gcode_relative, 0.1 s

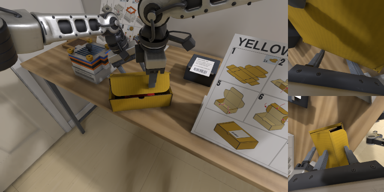R 462 -38 130, 19 1 -98, -98 -7 -19, 51. L 581 15 56, 3 -37 -93, -7 93 -37, 70. Base. Head -2 47. Camera 119 -3 408, 68 -3 -73, -4 -100 0

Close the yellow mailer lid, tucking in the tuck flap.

T1 G91 G1 X0.5 Y-0.4 Z-3.2 A0.4 B-4.8 C0.0 S44.7
T2 G91 G1 X0.0 Y0.0 Z0.0 A0.0 B0.0 C0.0 S70.2
